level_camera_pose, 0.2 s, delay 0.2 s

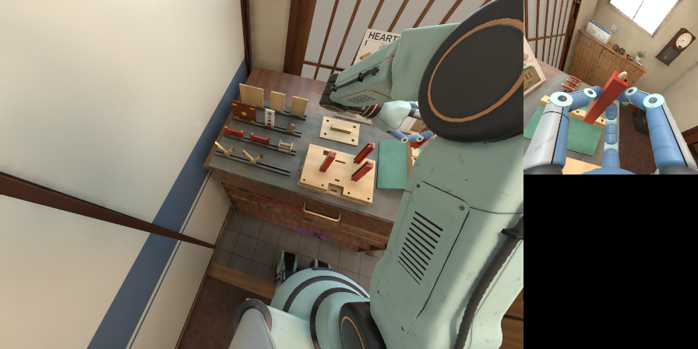R 427 382 306, 94 15 -29, -29 0 -96, 19, tips 0 -22 146, 13 8 145, -13 9 145. Base. Camera 641, 0 91 42, 100 0 0
R607596327594515471471500404019t500500500i500500500m500500500 B500500500

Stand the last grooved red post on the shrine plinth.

R607596326595515471471500404004t500514494i499490497m500491498 B498557499
